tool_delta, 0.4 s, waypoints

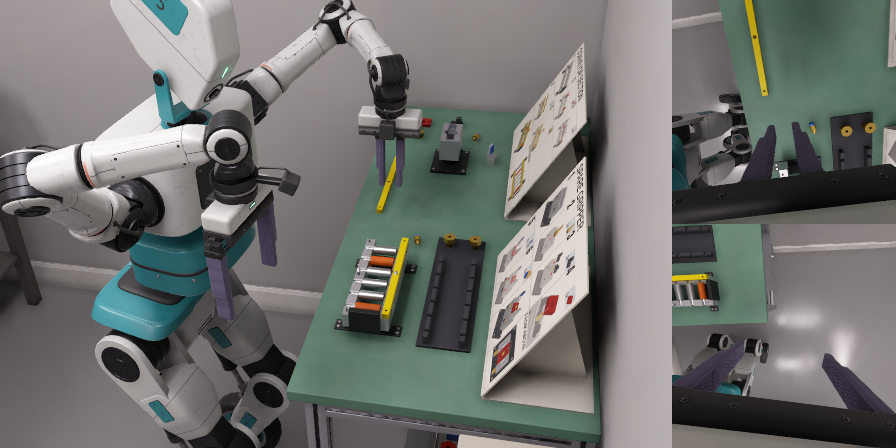R -173 811 1021, 0 100 0, -40 0 -92, 128. L 77 977 1581, 0 100 -1, 97 0 -23, 26. Base. Camera 1956, -3 57 82, 100 5 0

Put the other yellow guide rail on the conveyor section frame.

R500500500500500500500 L599479500501501500500 B500500500
